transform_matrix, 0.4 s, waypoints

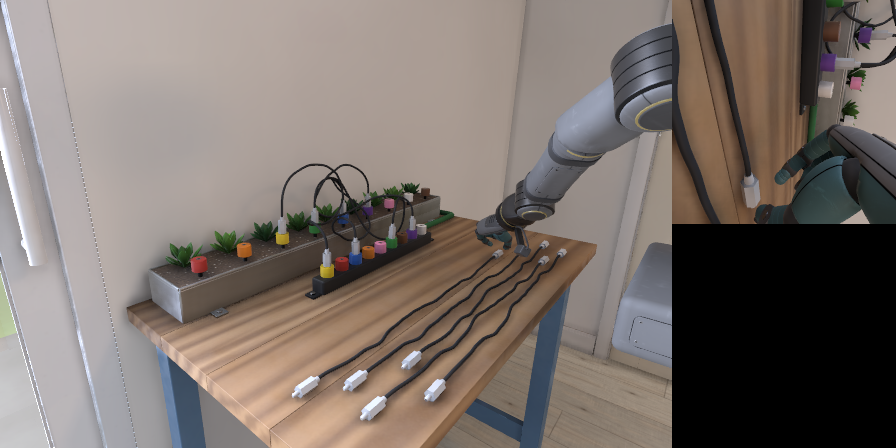R 440 -100 34, -3 -71 -71, 100 0 -4, 13, tips 13 21 104, 13 58 105, 6 36 62. Base. Camera 128 773 354, 65 -70 -30, -73 -68 -1
matrix: -0.025 0.999 -0.029 0.440 0.707 -0.002 -0.707 -0.100 -0.707 -0.038 -0.707 0.034; gripper: 0.013; thumb: 0.013 0.021 0.104; index: 0.013 0.058 0.105; middle: 0.006 0.036 0.062
base: 0.000 0.000 0.000

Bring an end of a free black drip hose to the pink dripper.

matrix: -0.026 0.999 -0.029 0.442 0.707 -0.002 -0.707 -0.104 -0.707 -0.039 -0.706 0.008
